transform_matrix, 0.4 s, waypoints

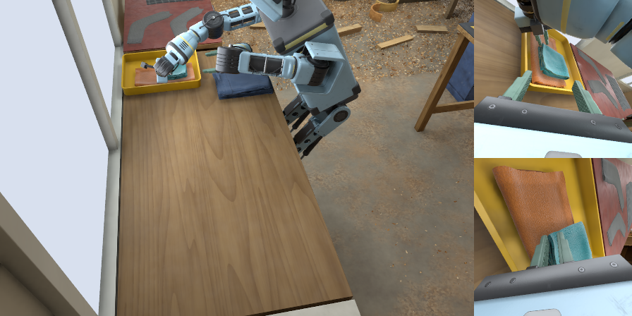R 680 -190 59, 16 -71 -69, -9 -70 70, 17. L 448 -126 140, 80 -47 -37, -29 -84 46, 77. Base. Camera 589 1409 1198, -12 -65 -75, -98 18 0
right matrix: 0.983 -0.091 0.160 0.680 0.050 -0.704 -0.708 -0.190 0.177 0.704 -0.687 0.059; gripper: 0.017
left matrix: 0.523 -0.285 0.803 0.448 0.261 -0.843 -0.470 -0.126 0.811 0.455 -0.367 0.140; gripper: 0.077
base: 0.000 0.000 0.000

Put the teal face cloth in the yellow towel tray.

right matrix: 0.982 -0.095 0.164 0.679 0.049 -0.711 -0.701 -0.183 0.183 0.697 -0.693 0.067; gripper: 0.022
base: 0.000 0.000 -0.001
